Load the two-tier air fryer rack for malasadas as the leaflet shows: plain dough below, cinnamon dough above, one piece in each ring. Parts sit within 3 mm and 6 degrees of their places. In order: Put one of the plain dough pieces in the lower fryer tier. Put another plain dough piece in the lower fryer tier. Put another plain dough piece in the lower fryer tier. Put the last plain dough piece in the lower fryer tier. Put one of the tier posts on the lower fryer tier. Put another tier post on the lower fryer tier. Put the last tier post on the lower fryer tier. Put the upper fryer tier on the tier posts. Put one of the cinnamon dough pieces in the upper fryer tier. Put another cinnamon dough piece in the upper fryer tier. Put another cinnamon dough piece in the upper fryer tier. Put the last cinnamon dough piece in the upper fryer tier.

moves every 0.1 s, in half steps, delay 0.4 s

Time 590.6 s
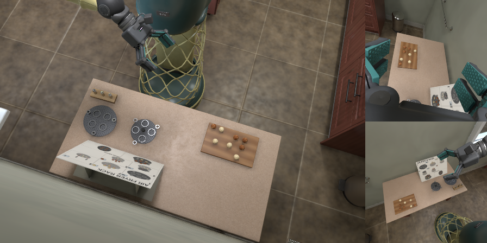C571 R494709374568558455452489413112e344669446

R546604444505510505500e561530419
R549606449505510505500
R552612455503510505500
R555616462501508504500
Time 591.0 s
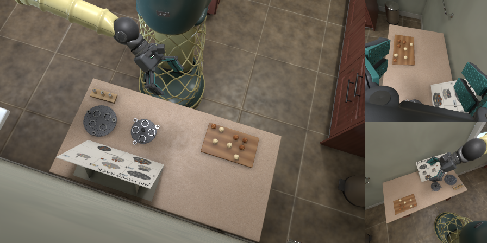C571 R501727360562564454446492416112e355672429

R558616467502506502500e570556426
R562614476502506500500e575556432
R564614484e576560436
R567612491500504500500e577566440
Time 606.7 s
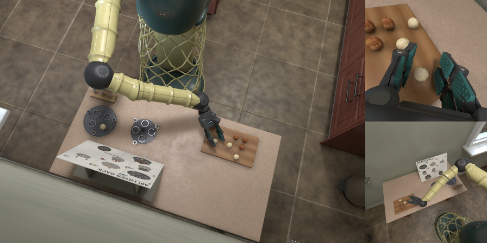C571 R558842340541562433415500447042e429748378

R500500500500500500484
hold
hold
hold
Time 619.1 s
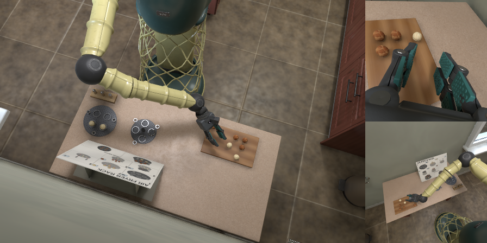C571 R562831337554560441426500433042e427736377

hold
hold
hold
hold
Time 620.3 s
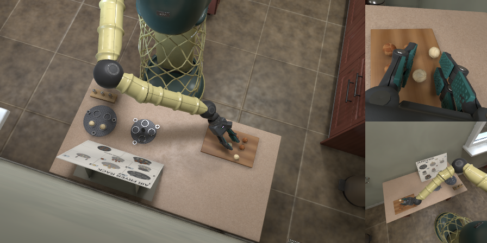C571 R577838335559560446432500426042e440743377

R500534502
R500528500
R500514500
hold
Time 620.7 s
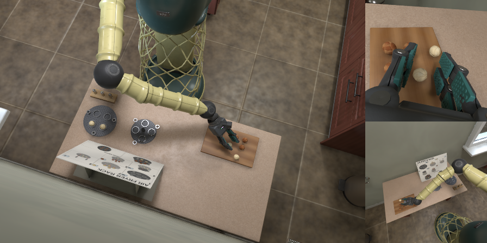C571 R577840335559560446432500426042e440744377

hold
R500500500500500502485
hold
hold
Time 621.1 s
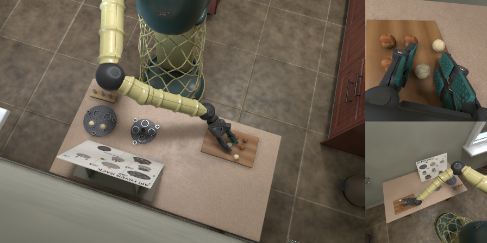C571 R577845335559560446432500426042e440750378

hold
hold
hold
hold
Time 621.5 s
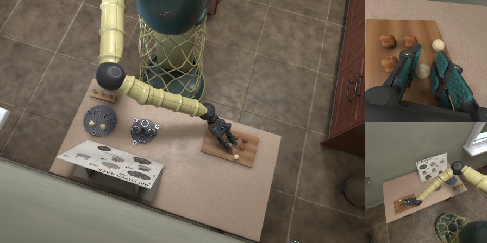C571 R577845335559560446432499426028e441749378

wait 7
R502498500
hold
hold
hold
R500486502
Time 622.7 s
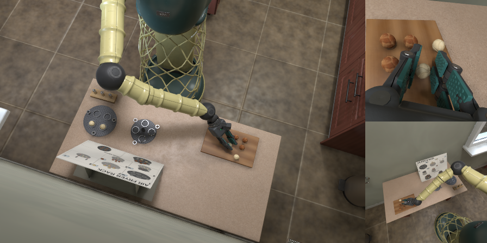C571 R577845335559560446432499426027e441749378

R500472500
R500470500
R500474500e498472498
R500486500e502482498
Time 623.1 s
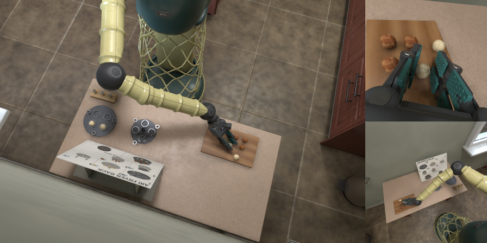C571 R577844335559560446432499426027e441749378

Re500494500
R502500500
hold
hold
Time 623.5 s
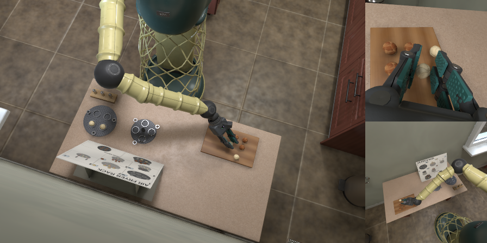C571 R577838335559560446432499426027e440744377

hold
R491480502
R476464505
R445466511500502500500
R417478518502504500500e422478503
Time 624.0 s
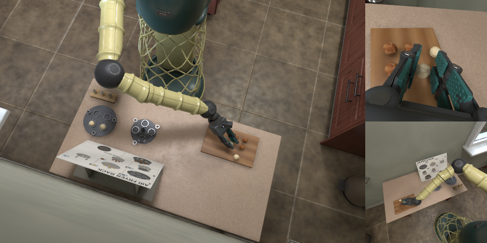C571 R577838335559560446432499426027e441743377

R400486519502506500500e411484506
R398492520500508500500e404490511
R397498524500508500500e403494515
R395502524502506500500e404496519
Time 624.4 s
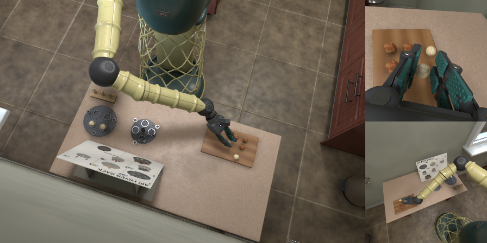C571 R571833337558560445432499427027e434738377

R393504523502506500500e405500524
R394500521500508500500e405498528
R396502522500508500500e410498531
R398502522502506500500
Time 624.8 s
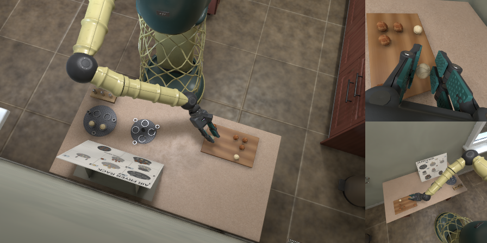C571 R549830341555560442428500431027e414735379

R396502522502506500500
R394502521500506502500
R394502521500508502500
R396502522500508500500
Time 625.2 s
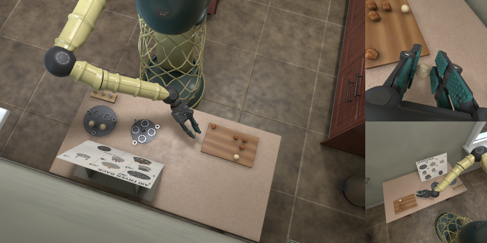C571 R526831346552560440424500434027e393735385

R398502522502506500500
R396502522502506500500
R396502522500508500500e417488565
R398502522500508500500e421486570
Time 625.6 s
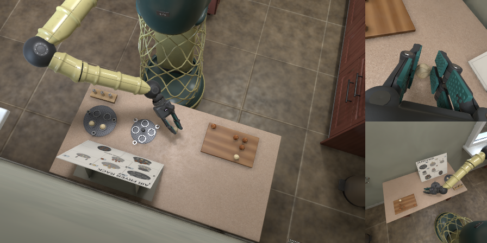C571 R503831351549561438421500438027e372734395

R398500522502506502500
R396500522502506502500
R396502522500506500500
R396500522500508500500
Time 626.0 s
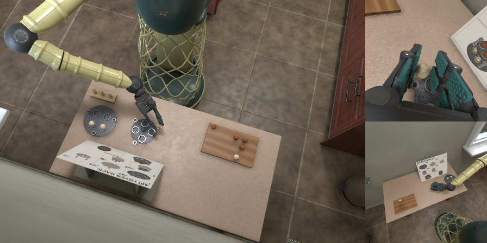C571 R480831356546561435418500443027e353733409

R395500524502508502500
R398502522502506502500
R400506523502506500500
R398508522500508500500
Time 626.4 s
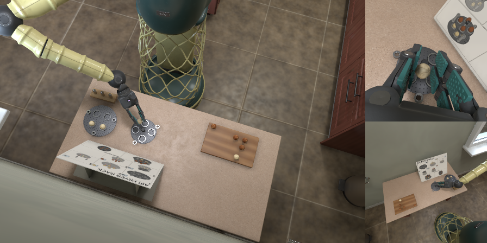C571 R457831361542562434416500446027e336731428

R402516521500508500500
R412524519502506500500
R440528512
R468530506500504502500
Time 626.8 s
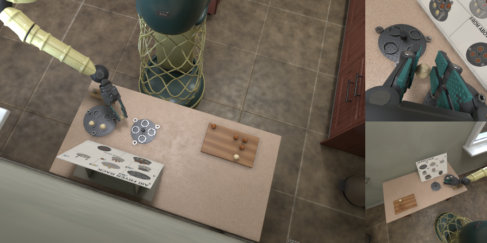C571 R434832367538562432413500451027e323729449

R489520502
hold
hold
hold
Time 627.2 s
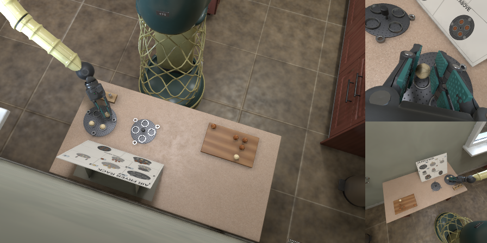C571 R416837371536563431411500454027e315731467

hold
hold
hold
R502500498
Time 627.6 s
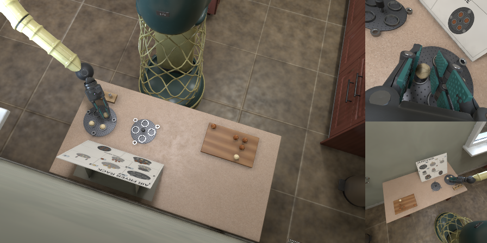C571 R414839371534563430410500456027e315733468

hold
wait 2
R500510502
R500522502
R500528500
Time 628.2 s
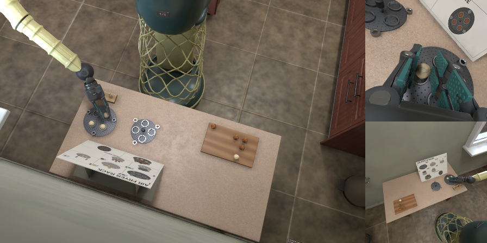C571 R414839371534563430410500456027e315733467

R502524500
R502514502
hold
hold
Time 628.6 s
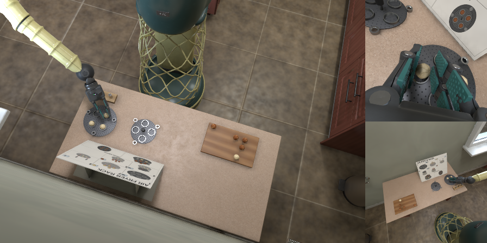C571 R414842371534563430410500456027e315735467

hold
R502500500500500500508
hold
hold
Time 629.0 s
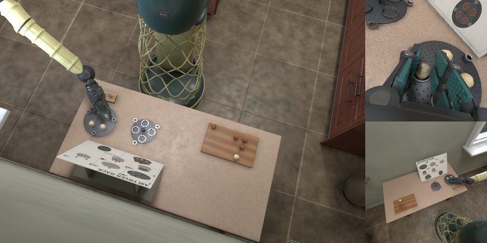C571 R414845371534563430410500456027e316737466

hold
hold
hold
R500476498
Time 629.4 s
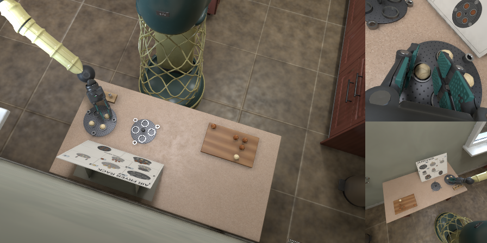C571 R414845371534563430410500456035e316737466

R507454495
R535440489
R567442481502498500507
R591456472502496500500
R602474468502496500500e551478390
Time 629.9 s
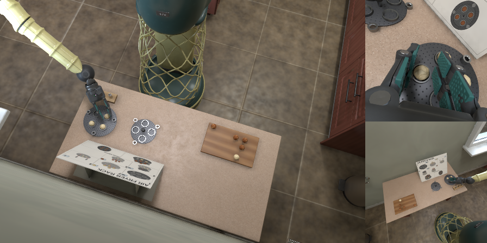C571 R414842370534562430410500456035e315736467

R606488468502496500500
R608494469502496502500
R608498469502496502500
R606498468502496500500
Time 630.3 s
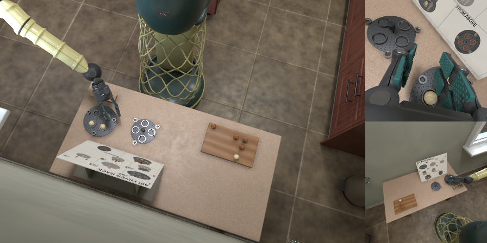C571 R429831366536563431411500454042e320728456

R606498468502494500500
R606500470
R606498468500496500500
R608498469500496500500e594496417
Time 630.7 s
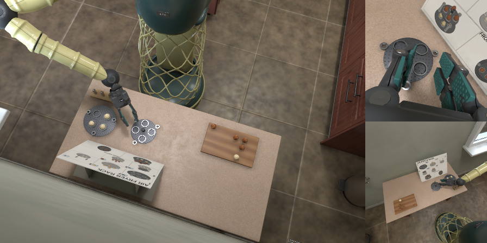C571 R452830359537565433412500452042e334726430

R606500470502496502500e599494422
R606498470502494502500e597496432
R606498468502494500500
R606498468
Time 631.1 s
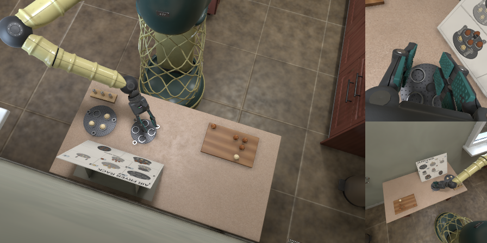C571 R476830352539565435414500449042e352727410

R606500470500496500500
R606500470502494500500
R606498468
R606496468500496502500
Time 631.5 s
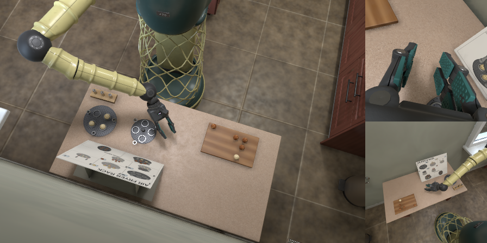C571 R499830345541567438416500445042e374726395

R604498470502496502500e606488468
R604498470502496500500e605490474
R606498470500494500500
R606500470
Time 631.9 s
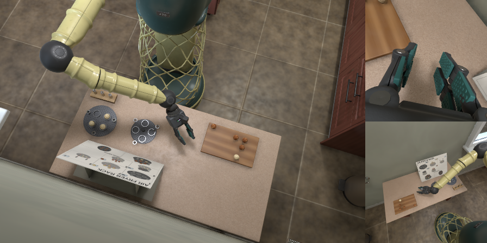C571 R523830338542568440418500443042e395727384

R604496468502496500500
R604500468502496502500
R604502468500496502500
R604506470500494500500
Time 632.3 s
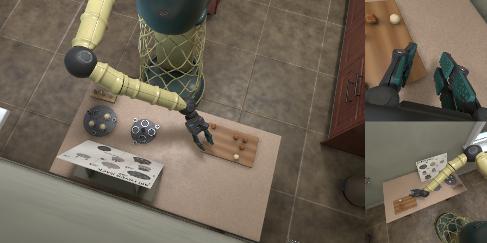C571 R546830331544569442420500440042e418725378

R598514471
R587522473500496500500e600518510
R563528482e569522510
R533528490500498502500e530536504
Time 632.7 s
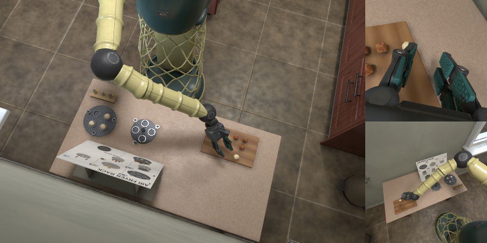C571 R569831324545570444422500437042e442725377

R509518496e502534500
Re496516499
hold
hold
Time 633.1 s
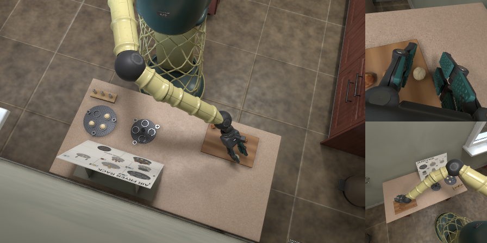C571 R586836319546571446424500435042e462729379

hold
hold
R496500499
R496502501
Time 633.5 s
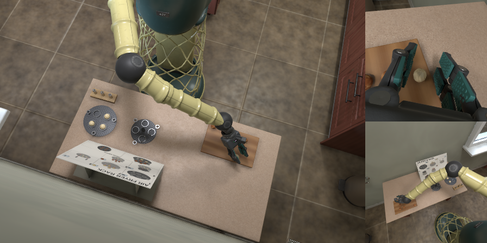C571 R586837319546571446424500435042e463733379

hold
hold
hold
R500514500
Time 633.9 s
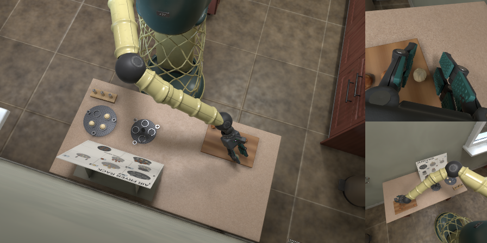C571 R586837319546571446424500435042e462734379

R502528502
R501532504
R500526502
R498516502
hold
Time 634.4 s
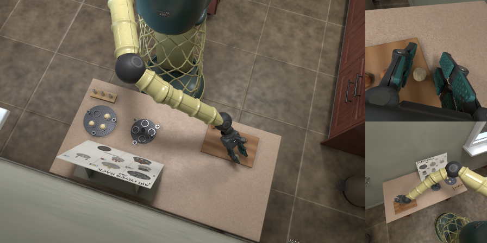C571 R586839319546571446424500435042e462735379

R500498500
R502498500500500500483
hold
hold
